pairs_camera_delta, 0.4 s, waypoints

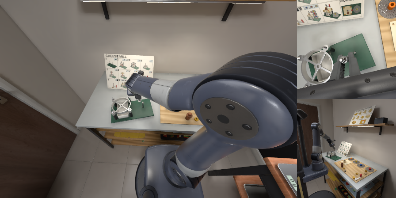R -62 -32 633, -5 14 99, 99 -8 6, 12. Base. Camera 680, 0 -62 -78

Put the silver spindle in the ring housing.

position x=-108 y=+3 z=-9 rotation rx=-0.1 ry=-5.4 rz=-6.5 grip=-12 | base forward=+0 left=+0 turn_left=+0.0
